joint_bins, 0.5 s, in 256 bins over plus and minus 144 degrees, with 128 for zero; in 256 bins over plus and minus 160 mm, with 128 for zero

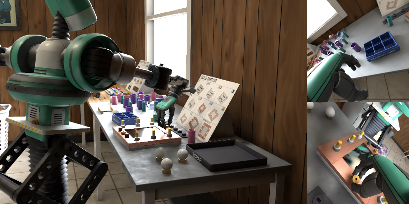R joints 84 7 -83 35 101 -111 -142, 527 -104 818, -2 1 -100, -99 14 2, 16, tips 15 31 124, 24 62 126, 6 61 125, -10 42 56, -22 42 51. L joints 96 99 -94 126 73 -49 23, 441 358 915, 1 0 -100, -98 17 -1, 61, tips 15 -9 125, 24 -85 125, 6 -84 125, -10 -41 66, -21 -39 60. Torso joints 225. Base. Camera -628 -1108 1222, 72 67 -19, 68 -73 -1

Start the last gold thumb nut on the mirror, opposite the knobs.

128 127 128 126 128 128 127 2 128 128 128 127 127 128 128 128 128 128 128 128 128 128 128 128 128 128 128 128 128 128 162 128 128 128 128 128 128 128 128 128 128 128 128 128 128 128 128 128 128 128
